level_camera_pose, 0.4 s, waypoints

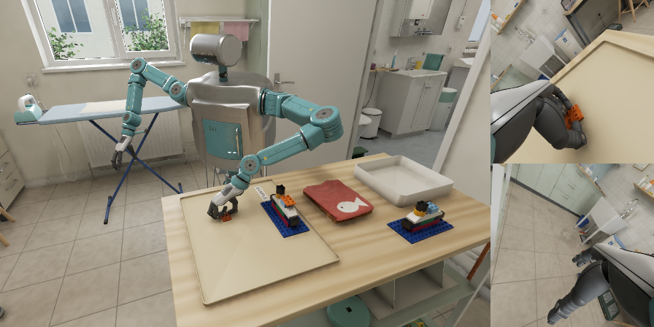R -607 608 1154, 0 100 0, -40 0 -92, 96, tips 15 -12 123, 21 106 124, 4 106 125. L -83 604 720, 0 100 0, 89 0 46, 16, tips 17 -24 107, 17 -66 107, 6 -44 72. Base. Camera 604, -1 47 88, 100 1 0
R348652539500600500460500408096t500500500i500500500m500500500 L479651430500600500589500546016t500500500i500500500m500500500 B500500500

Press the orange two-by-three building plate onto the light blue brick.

L479646430500600500588500547001t501484494i503515492m500500496
